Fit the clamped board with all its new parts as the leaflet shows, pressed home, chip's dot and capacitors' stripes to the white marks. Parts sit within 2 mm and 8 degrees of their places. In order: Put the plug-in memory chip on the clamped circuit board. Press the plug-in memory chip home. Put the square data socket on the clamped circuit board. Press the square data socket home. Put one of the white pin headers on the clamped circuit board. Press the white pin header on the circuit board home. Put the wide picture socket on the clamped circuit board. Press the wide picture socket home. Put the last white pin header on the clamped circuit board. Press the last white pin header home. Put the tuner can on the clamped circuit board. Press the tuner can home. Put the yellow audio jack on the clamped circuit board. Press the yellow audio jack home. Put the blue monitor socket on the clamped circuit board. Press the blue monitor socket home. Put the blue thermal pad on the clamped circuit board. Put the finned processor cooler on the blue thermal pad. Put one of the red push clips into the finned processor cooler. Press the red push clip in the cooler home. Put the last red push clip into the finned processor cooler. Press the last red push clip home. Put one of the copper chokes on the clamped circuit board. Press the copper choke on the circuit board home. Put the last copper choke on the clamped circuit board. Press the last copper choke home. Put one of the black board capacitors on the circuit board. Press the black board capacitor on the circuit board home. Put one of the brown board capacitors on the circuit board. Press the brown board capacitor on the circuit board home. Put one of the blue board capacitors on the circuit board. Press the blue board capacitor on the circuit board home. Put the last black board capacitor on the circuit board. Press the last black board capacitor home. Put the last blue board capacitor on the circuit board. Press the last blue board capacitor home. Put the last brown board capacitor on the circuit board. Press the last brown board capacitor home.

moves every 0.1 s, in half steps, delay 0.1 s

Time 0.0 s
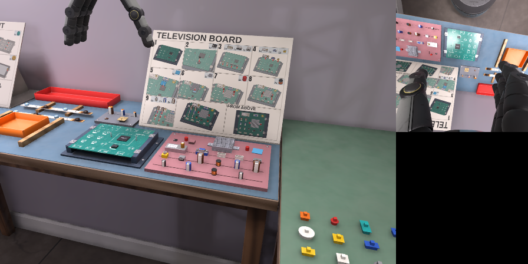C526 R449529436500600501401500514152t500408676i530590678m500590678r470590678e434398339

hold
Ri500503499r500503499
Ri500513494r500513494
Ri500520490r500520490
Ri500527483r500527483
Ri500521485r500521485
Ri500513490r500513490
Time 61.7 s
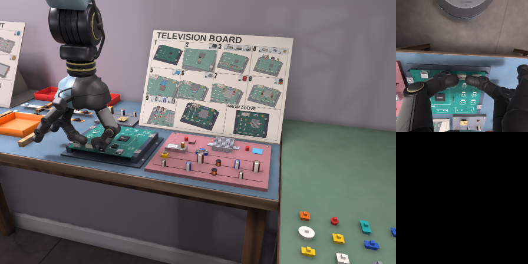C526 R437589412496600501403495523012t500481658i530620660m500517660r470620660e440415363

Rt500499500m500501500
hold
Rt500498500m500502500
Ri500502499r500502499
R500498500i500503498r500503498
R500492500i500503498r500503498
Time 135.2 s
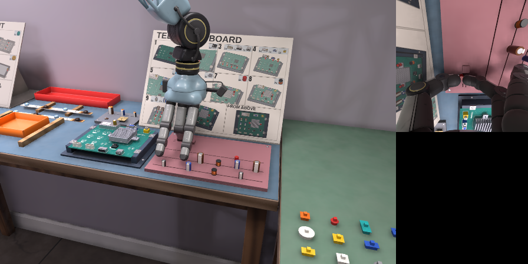C526 R494594434499600495476495403003t500485658i530617664m500511660r470619662e421447395

R500486500
R498482500
R496474498
R490466497
R477462492502500500500
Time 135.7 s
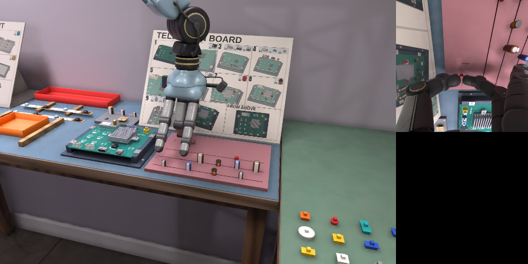C526 R494590434499600495477495403003t500485658i530616664m500511660r470620662e420444394

R461466487
R438478479504500500500
R420488472504500500500
R407496467504500500500
R407498467504500500500
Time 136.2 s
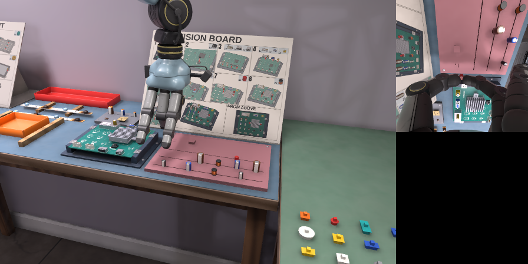C526 R482583430500600498476498403003t500485658i530616664m500511660r470620662e412434388

R418500472504500500500
R436502477
R459508485
R477514492500500500500
R492510497
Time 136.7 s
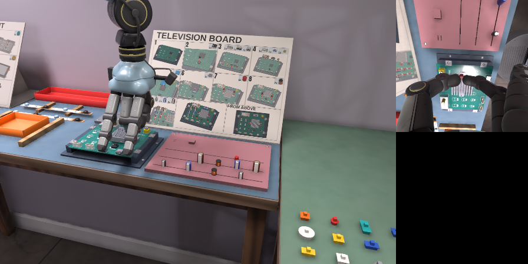C526 R463584423500600501476501403003t500485658i530616664m500511660r470620661e402426382

hold
hold
hold
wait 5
R500502502
R500504502
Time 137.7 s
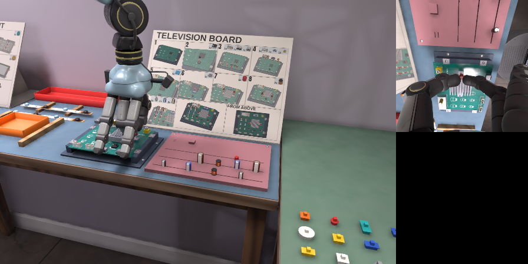C526 R462585423500600501476501403003t500485658i530616664m500511660r470620661e402426382

R500506502
R500506502
R500506500
R500506500m500498499
R500506500
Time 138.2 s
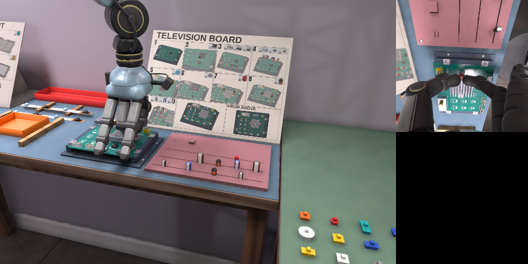C526 R462586423500600501476501403003t500485658i530616664m500511660r470620661e402427383

R500504500
hold
R500502500
hold
hold
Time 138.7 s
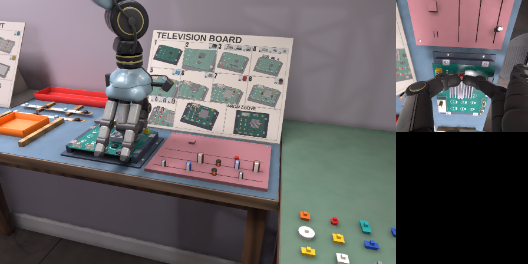C526 R462587423500600501476501403003t500485658i530616664m500511660r470620661e403427383

hold
R500500500i500503498m500499500r500501499
Rt500500499i500501500m500499500r500501500
Rt500499500m500501500
Rr500501499
Rt500498500m500502500r500500501
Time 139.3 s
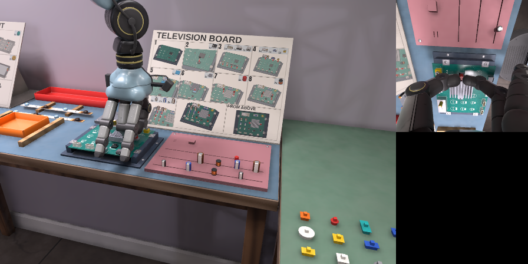C526 R462587423500600501476501403003t500485658i530617664m500511660r470619662e403428383

Rt500499500i500503498m500503500r500502499
R500496500i500506495m500502500r500503498
R500488500i500506494r500504497
R500488500t500504500i500506495m500496500r500504497
R502494500t500505500i500504496m500495500
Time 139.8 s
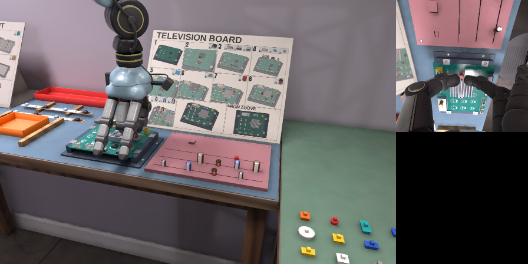C526 R462586423500600501476501403007t500484658i530621660m500514660r470623659e402427383

Rt500505500m500495500
R502500502498500500500t500504500m500496500
R500502502t500500499m500499499
R500506502i500498502m500498499r500499500
R500510500t500500499i500497503
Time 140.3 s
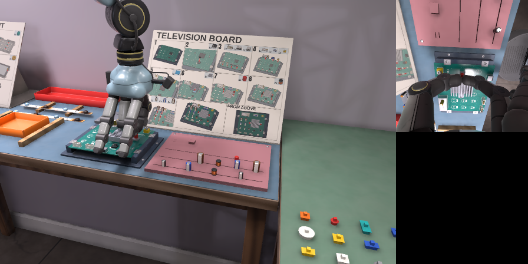C526 R463586424500600501476501403000t500488658i530624657m500509660r470624658e402427383

R500512498t500501500i500497503
R500514498r500503498
R500518500i500498501
R500518500
hold
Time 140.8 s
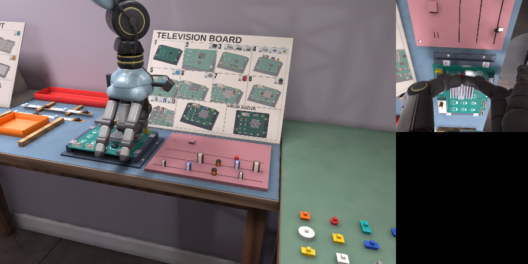C526 R463588424500600501476501403000t500489656i530620661m500509658r470621660e403428384

Rr500499500
Rr500499501
Rr500499501
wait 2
R500506500t500504500i500499501m500492498
R500496500t500509496i500497503m500483492r500497502
R500486500t500515491i500494504m500475484r500494505
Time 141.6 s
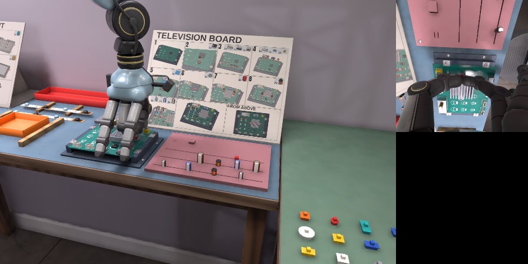C526 R463587424500600501476501403000t500489656i530620660m500508658r470621660e403428384

R502480500500498500500t500516490i500493505m500474482r500493505
R520484494500486500500t500511493i500498501m500482487r500498502
R541494491500470500500t500500498i500506496m500497496r500505496
R571500485500452500500t500494501i500511492m500507501r500510492
R589500481500438500500t500493502i500508494m500508502r500506495
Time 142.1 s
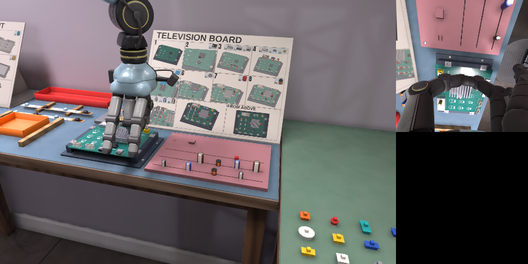C526 R466585423500600501486501401000t500489656i530616664m500507658r470617663e405426382

R601498478500430502500t500495502i500504496r500505496
R607498478500426502500i500501499
R608500476500426500500r500502498
R608500476500424500500r500502498
R608500476502424500500
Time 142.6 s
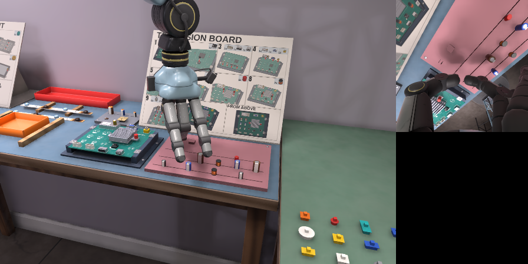C526 R491584417500600500545500411008t500483658i530625657m500514660r470623659e429426378

R608500476502426500500r500503497
R604500476502428500500
R597502479500432500500
R579510482500444500500
R557520488502460500500
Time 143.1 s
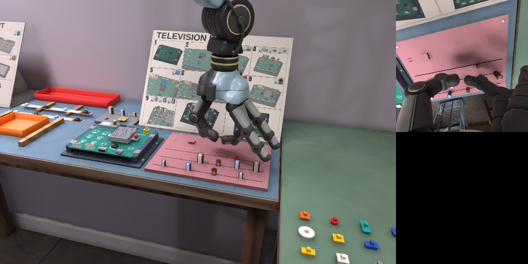C526 R518584411500600500590500457008t500483658i530625657m500515660r470622659e453429370

R532526494502476498500
R518528497500490498500
R506520500500496500500
hold
hold
